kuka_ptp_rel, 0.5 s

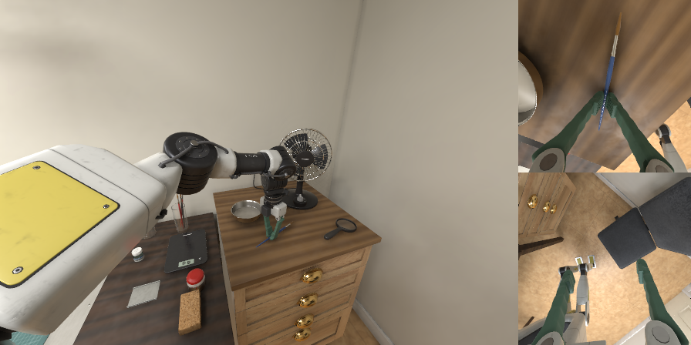R joints 25 137 34 126 -71 48 153, 404 -373 1173, 0 0 -100, 0 -100 0, 124. L joints 134 10 -123 50 -72 29 108, 738 236 908, 1 0 -100, -40 -92 -1, 4. Torso joints 381. Camera 222 41 1407, 83 41 -38, 44 -90 0

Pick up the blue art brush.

R: PTP_REL {A1 -0.07, A2 0.05, A3 0.03, A4 -0.03, A5 0.05, A6 -0.01, A7 0.03}
L: PTP_REL {A1 1.34, A2 7.12, A3 4.43, A4 12.83, A5 -0.57, A6 -6.17, A7 4.90}
L: GRIP(20.4)
